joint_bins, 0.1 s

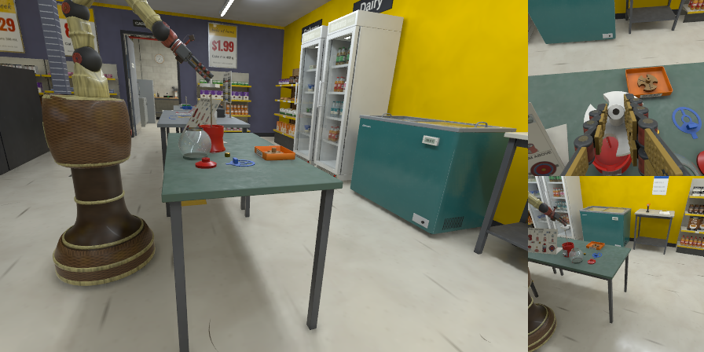R joints 37 -7 38 105 89 22 70, 591 -294 1124, 74 -10 -66, -13 -99 0, 23. Torso joints 249. Base. Camera 298 -1725 1050, 38 87 -29, 92 -39 4

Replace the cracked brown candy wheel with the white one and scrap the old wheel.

126 127 134 126 134 127 122 24 128 128 128 128
